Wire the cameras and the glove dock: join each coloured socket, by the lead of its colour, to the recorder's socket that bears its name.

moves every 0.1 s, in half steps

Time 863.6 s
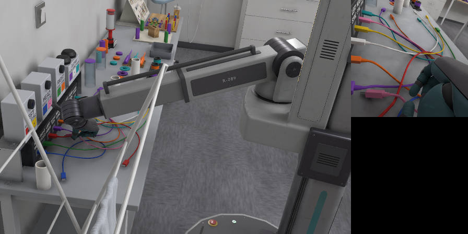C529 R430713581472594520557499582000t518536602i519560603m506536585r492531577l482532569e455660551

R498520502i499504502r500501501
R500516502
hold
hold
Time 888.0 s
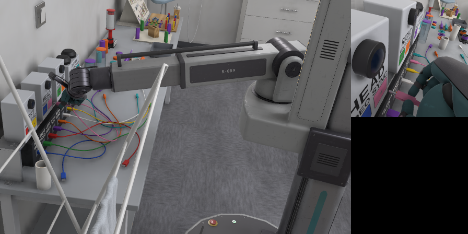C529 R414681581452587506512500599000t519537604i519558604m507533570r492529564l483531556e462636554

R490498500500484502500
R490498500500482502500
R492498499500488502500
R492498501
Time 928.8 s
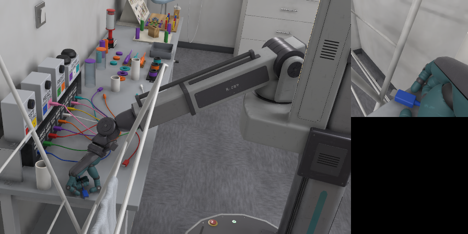C529 R449720506522586455410500457013t517524604i517570605m506535582r492530573l482531566e484668549

Rt501508498i501493498m500501503r500500503l500501504
Rt501514495i502486494m500499497r500499498l501500499
Rt502519492i504481490m500498496l502499496
Rt500497502i499504502m500501503r500501502l500501502
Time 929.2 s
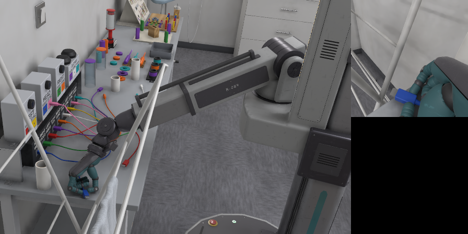C529 R449720506522586455410500457000t518533602i520560601m506535582r492530574l482531566e484668549

R498494502t500494502i498509504r500501503
R498482502t499493502i496510504
R493474509500498500500i498505502r499500502l500501502
R484472523500492500500t500499500i499500500
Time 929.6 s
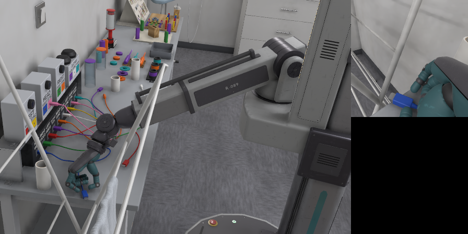C529 R448716507522586455410500456011t517527604i517569606m506536587r491531578l482532570e484666549

R475478533500488500500t500501500
R473484533500490500500
R480492526500492500500i500499500
R488496514
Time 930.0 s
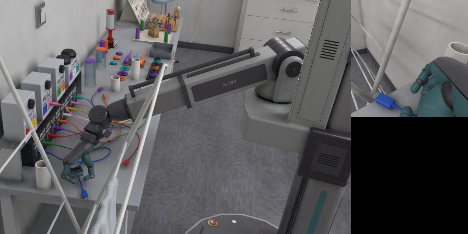C529 R444713512525587457413500450009t517528604i517568605m506536587r491531578l482532570e477663555

R497498505
hold
hold
R509504490
R519510479500502498500
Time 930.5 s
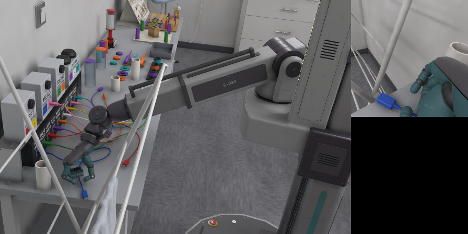C529 R444713512525587457414500449009t517528604i517568605m506536587r491531578l482532570e477663555

R524514474500504498500
R522516476
R515518483
R509518490
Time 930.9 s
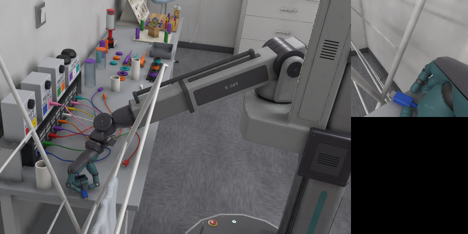C529 R449717506525586456413501451009t517528604i517568605m506536587r491531578l482532570e482666550

R503516495
R502516498
R500512500
hold
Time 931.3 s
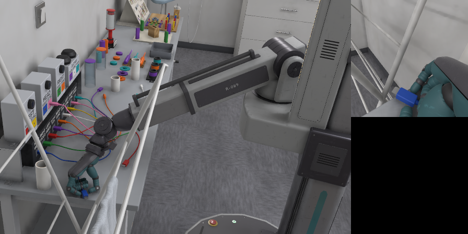C529 R449720506525586456413500451009t517528604i518567605m506536587r491531578l482532570e482668549

hold
Rt500501500i500499500
Rt500504500i500496500
hold
Rt500504500i500496500
R500502502500500500500i501496500
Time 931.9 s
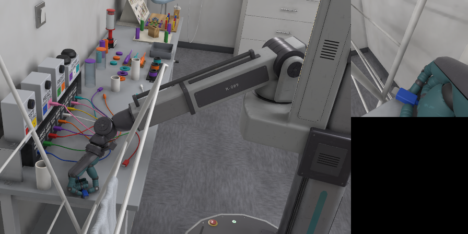C529 R449720506525586456413500451003t518532604i518563604m506536587r491531578l482532570e482669549

Rt500502500i501496500
Rt500502500i500498500
Rt500503499i500496498m500500499r500500498l501500500
Rt500508496i501491495m500498496r501499496l501499497
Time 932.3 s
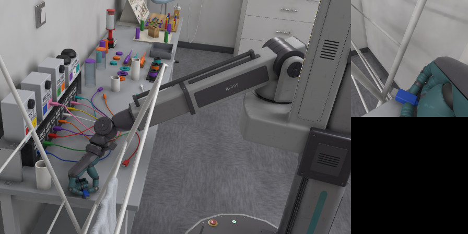C529 R449720506525586456413500451001t518533604i518561604m506536587r491531578l482532570e482669549

Rt501513493i503487492l502499496
Ri503487492m500498496r500499496
Rm500498496r500499496l502500496
Rt501513494m500498496r500499496l501499496
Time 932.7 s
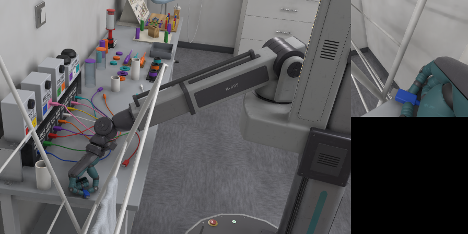C529 R449720506525586456413500451000t518534604i519559603m506534582r492530574l483531565e482669549

Rt501513493m500499496r500499496l501499496
Rm500499496r500499496l501499496
R500500502m500499496r500499496l501500496
R502492500m500499496r500499496
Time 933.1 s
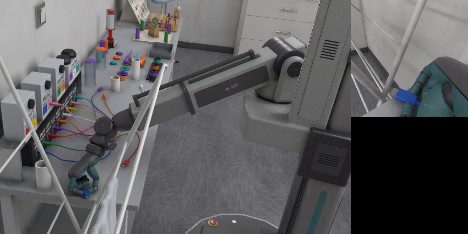C529 R449720506525586456413500451000t518534604i519559603m507532577r492528570l484530560e482668549

R507484495t501511494i502489494m500499496r500499496l500500498
R520486485t500507496i501493497m500500496r500500496l500500498
R527496479t500505496i501494497
R521506482m500500497l500501499
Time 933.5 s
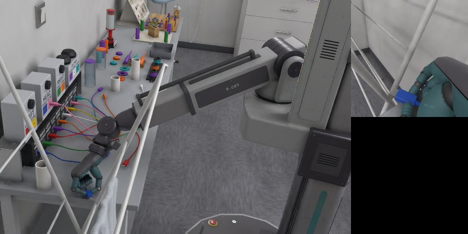C529 R453718503525586456413500451000t518534605i519560604m507532572r492528566l484530557e486666547

R511512492m500501498r500501498
R504510497t500505497r500501498
hold
hold
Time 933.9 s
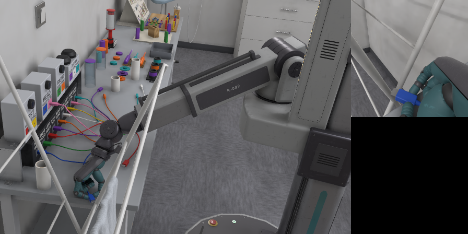C529 R455720501525586456413500451000t518534604i519560604m507533570r492529564l483531556e487668546

hold
Rt501503498i501496498
Rt501500500i500501500r500500501
Rt500499500r500500501
